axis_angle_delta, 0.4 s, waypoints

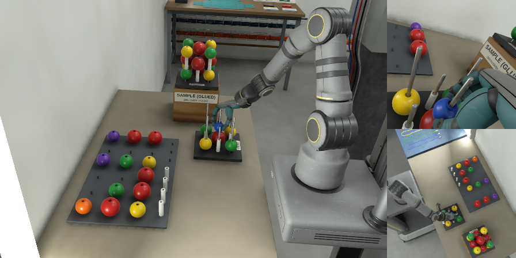R 338 -274 96, 22 27 -94, 77 -64 -1, 29, tips 13 18 104, 18 58 105, 3 60 104. Base. Camera 396 811 747, 3 -85 -53, -100 -6 4

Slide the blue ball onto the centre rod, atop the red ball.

position: 0.1 0.0 0.5; rotation: -0.94 -0.28 -0.21 0.1; gripper: 3.1; thumb: 0.0 -0.2 0.0; index: 0.0 0.2 0.0; middle: 0.0 0.2 0.0
base: 0.0 0.0 0.0
